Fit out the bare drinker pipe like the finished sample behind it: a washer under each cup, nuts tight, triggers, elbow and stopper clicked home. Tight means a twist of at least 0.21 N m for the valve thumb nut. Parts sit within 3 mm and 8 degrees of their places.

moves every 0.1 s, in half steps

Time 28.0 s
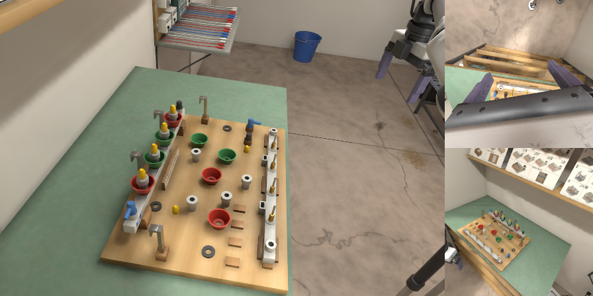C540 R614591429500600500527499404110e590548343

hold
B503498496
B512494486
B524487473
B535480460
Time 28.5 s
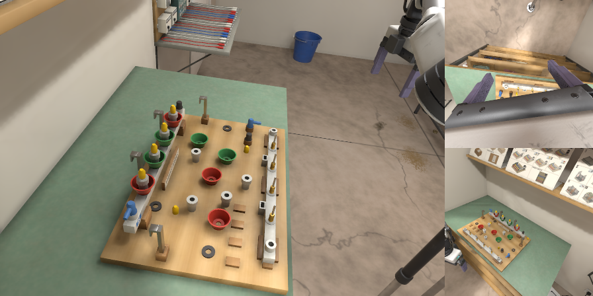C540 R611591437500600500522500402110e584548350

B544474450
B550470442
B554468437
B555467436
B553468438
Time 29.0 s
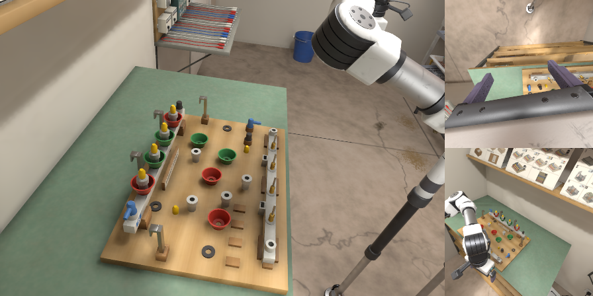C540 R600591471500600499500499400110e556548391

B548471444
B540476452
B531482463
B521488475
B509495489
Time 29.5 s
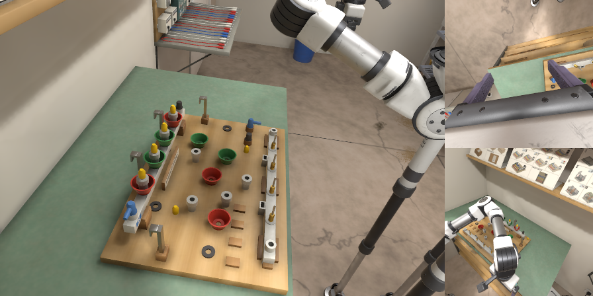C540 R597592495500600499486499401110e540548425

hold
hold
hold
hold
hold
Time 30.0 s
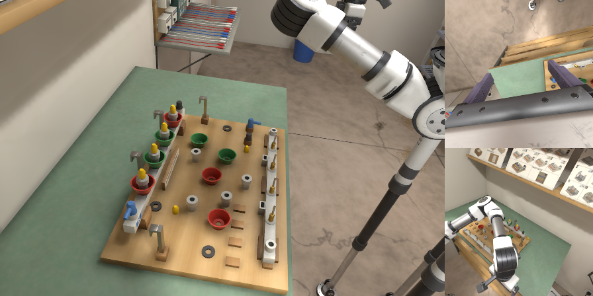C540 R597592494500600499486499401110e540548426

hold
R479512491500498500460
R456526484500496500460
R431538475500494500460
R419546470500492500460
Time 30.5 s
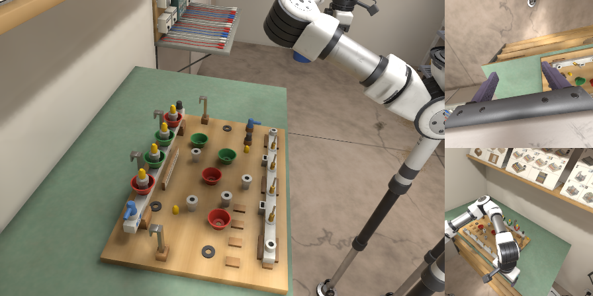C540 R587597491500600500489500401080e536551419

R411550467500492500460
R410550466500492502471
R410550466500492502500
R411550467500492500500
R411552467500492500500
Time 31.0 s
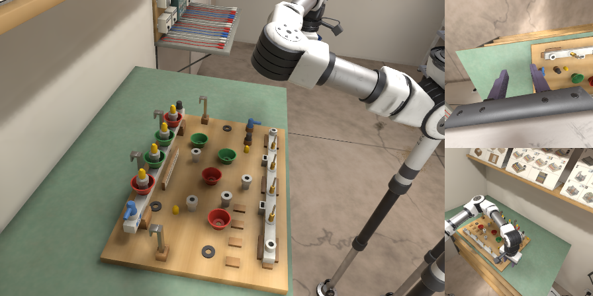C540 R563611482500600500497500400044e530561400

R410552466500492502500
R409552468500492502500
R411552469500492500500
R411552467500492500500
R411554467500492502500
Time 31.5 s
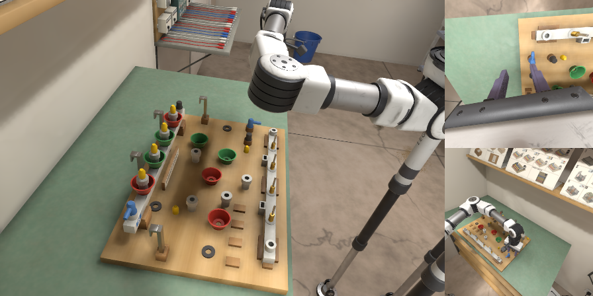C540 R539625473500600500504500400044e528570385

R413556467500492502500
R415560467500492502500
R419564470500492502500
R427566473500492500500
R444560479500494500500
